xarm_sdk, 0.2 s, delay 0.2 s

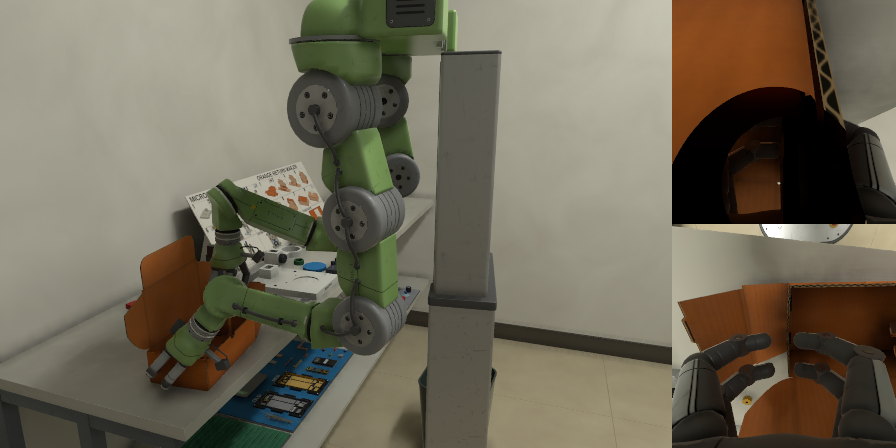R 430 -102 100, 6 -3 -100, 2 100 -3, 21, tips 18 -20 130, 18 18 130, -18 18 130, -18 -18 130. L 477 126 16, 64 -2 -77, 2 100 -1, 6, tips 19 13 127, 18 -9 127, -18 -10 123, -18 13 127. Base. Camera -128 992 596, 25 -94 -25, -97 -25 -2
right.set_servo_cartesian([430.1, -101.6, 99.7, -178.2, 3.6, 178.9])
right.set_gripper_position(144)
right.move_thumb(18.4, -19.7, 130.3)
right.move_index(18.4, 17.6, 129.8)
right.move_middle(-18.4, 18.0, 129.7)
right.move_ring(-18.4, -18.3, 129.7)
left.set_servo_cartesian([477.1, 126.3, 16.2, -179.6, 39.5, 179.3])
left.set_gripper_position(41)
left.move_thumb(18.6, 13.1, 127.1)
left.move_index(18.4, -9.0, 126.6)
left.move_middle(-18.4, -9.7, 122.7)
left.move_ring(-18.4, 12.8, 127.1)
base.move(0.0, 0.0, 0.0)

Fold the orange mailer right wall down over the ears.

right.set_servo_cartesian([443.9, -178.4, 135.8, -168.1, 6.6, 180.2])
right.set_gripper_position(294)
right.move_thumb(18.4, -29.7, 131.2)
right.move_index(18.4, 29.7, 130.7)
right.move_middle(-18.4, 30.3, 130.5)
right.move_ring(-18.4, -30.4, 130.6)
left.set_servo_cartesian([477.2, 129.3, 2.9, -180.0, 41.7, 179.0])
left.set_gripper_position(0)
left.move_thumb(18.6, 10.9, 125.4)
left.move_index(18.4, -6.0, 124.7)
left.move_middle(-18.4, -6.8, 120.7)
left.move_ring(-18.4, 7.8, 125.1)
base.move(0.1, 0.0, 0.0)
